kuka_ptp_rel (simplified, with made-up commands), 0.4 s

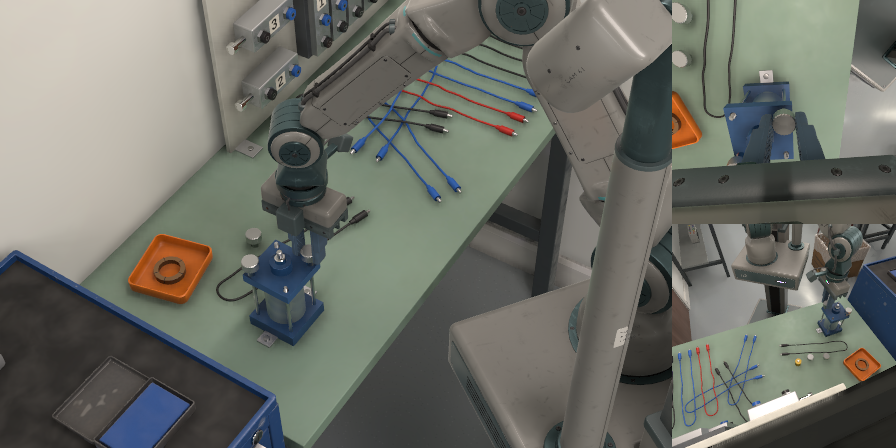R joints -31 26 26 113 -15 44 119, 333 363 144, 0 0 -100, -79 -62 0, 23. Torso joints 514. Base. Camera -677 629 1336, 65 -20 -74, -34 -94 -5

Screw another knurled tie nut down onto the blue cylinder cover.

PTP_REL {A1 -0.45, A2 -0.01, A3 -0.22, A4 0.12, A5 -0.49, A6 -0.05, A7 0.57}
GRIP(39.2)
